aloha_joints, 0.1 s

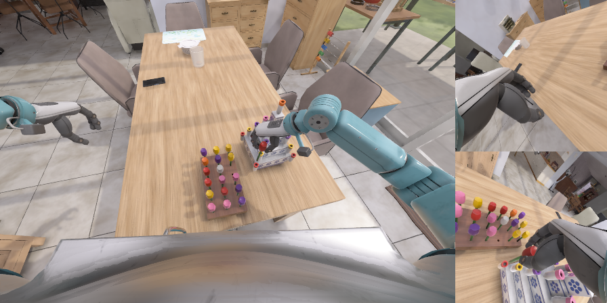R joints 39 45 -45 119 61 -70 -4, 411 -135 227, 0 0 -100, 52 86 0, 20, tips 17 27 125, 20 62 124, 3 62 124. L joints 52 93 -52 123 70 -52 32, 419 401 319, 0 0 -100, -99 10 0, 41, tips 15 -19 124, 21 -75 126, 4 -75 125. Torso joints 389. Base. Head -2 57. Camera 112 -3 672, 54 -2 -84, -4 -100 0
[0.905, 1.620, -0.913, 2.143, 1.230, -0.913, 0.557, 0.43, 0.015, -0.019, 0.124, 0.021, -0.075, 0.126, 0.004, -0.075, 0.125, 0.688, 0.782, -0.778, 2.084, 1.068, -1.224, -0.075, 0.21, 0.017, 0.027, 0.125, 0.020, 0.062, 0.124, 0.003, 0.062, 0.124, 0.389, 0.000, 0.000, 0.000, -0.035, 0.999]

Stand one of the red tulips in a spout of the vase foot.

[0.905, 1.620, -0.913, 2.143, 1.230, -0.914, 0.557, 0.44, 0.015, -0.019, 0.124, 0.021, -0.076, 0.126, 0.004, -0.076, 0.125, 0.675, 0.780, -0.784, 2.075, 1.057, -1.209, -0.082, 0.05, 0.016, 0.038, 0.122, 0.020, 0.059, 0.123, 0.004, 0.055, 0.121, 0.389, 0.000, 0.000, 0.000, -0.036, 0.999]
